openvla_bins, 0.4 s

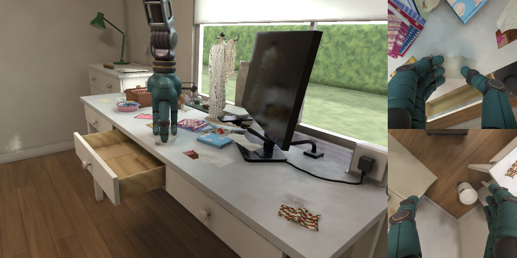R 267 106 204, -3 94 34, 15 -33 93, 202, tips 0 -119 232, 37 116 235, 0 116 235, -37 116 235. L -114 11 1049, -3 94 33, 8 33 -94, 46, tips 0 39 232, 37 -36 234, 0 -35 234, -37 -36 234. Camera 1145, 3 -94 -34

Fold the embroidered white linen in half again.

128 128 128 128 128 128 255 128 128 128 128 128 128 128 128 128 128 128 128 127 129 128 128 130 128 44 128 123 128 128 134 128 128 135 128 128 134 128
